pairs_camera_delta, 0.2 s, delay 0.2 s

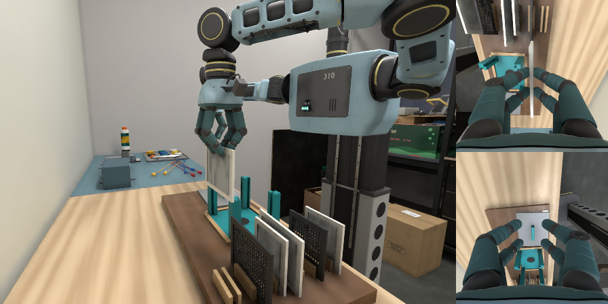R -63 -63 891, 1 99 16, 94 -6 33, 30, tips 19 -23 131, 19 23 131, -19 23 131, -19 -23 131. L -15 -8 472, 0 99 16, -90 6 -42, 0, tips 19 7 130, 19 -9 131, -19 -8 130, -19 8 131. Base. Camera 1174, 0 -99 -17

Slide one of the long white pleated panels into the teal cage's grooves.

R: position x=+0 y=+0 z=+1 grip=+1 thumb thumb_x=+0 thumb_y=+1 thumb_z=+0 index index_x=+0 index_y=+0 index_z=+0 middle middle_x=+0 middle_y=+0 middle_z=+0 ring ring_x=+0 ring_y=+0 ring_z=+0 | L: position x=+2 y=-6 z=+88 rotation rx=+0.4 ry=+1.2 rz=-0.1 grip=+1 thumb thumb_x=+0 thumb_y=-14 thumb_z=-7 index index_x=+0 index_y=+22 index_z=-12 middle middle_x=+0 middle_y=+21 middle_z=-12 ring ring_x=+0 ring_y=-21 ring_z=-12 | base forward=+0 left=+0 turn_left=+0.0
